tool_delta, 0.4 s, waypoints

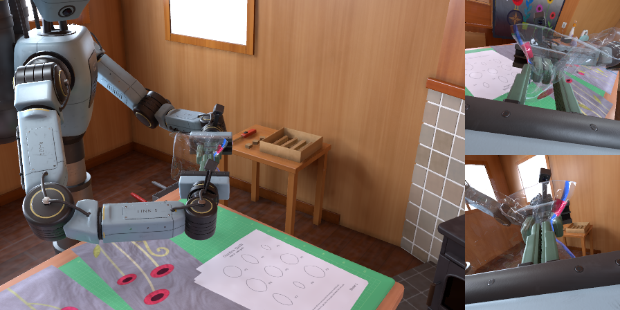R -56 503 1068, 3 -18 98, 100 -1 -4, 2. L -56 503 1079, -3 0 -100, -100 1 3, 33. Camera 661, 0 42 91, 100 -1 0

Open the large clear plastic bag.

R500500500500500500498 L500500487500500500493
